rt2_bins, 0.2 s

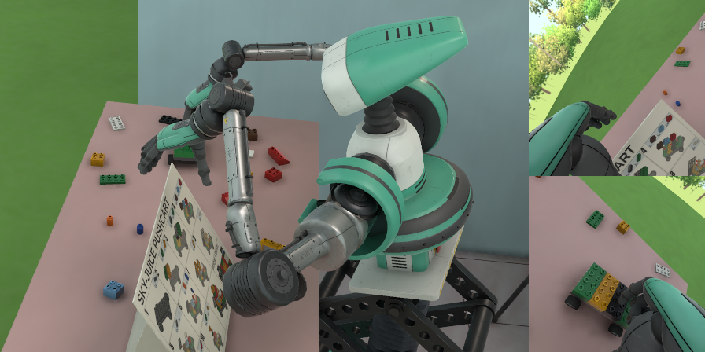R 600 -266 74, -19 -9 -98, 89 41 -21, 52, tips 15 1 125, 14 92 125, 6 43 74, -10 40 66, -22 39 59. L 413 270 322, 0 0 -100, -100 0 0, 96, tips 15 12 123, 21 -106 124, 4 -106 125, -12 -107 122, -28 -104 102. Base. Camera -177 1485 1251, 27 -78 -57, -92 -38 8

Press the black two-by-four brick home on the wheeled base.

0 129 128 132 128 128 128 114 128 128 128 129 129 129 128 128 128 128 128 128 128 128 128 128 128 128 128 128 128 0 128 128 128 128 128 128 128 128 128 128 128 128 128 128 128 128 128 128
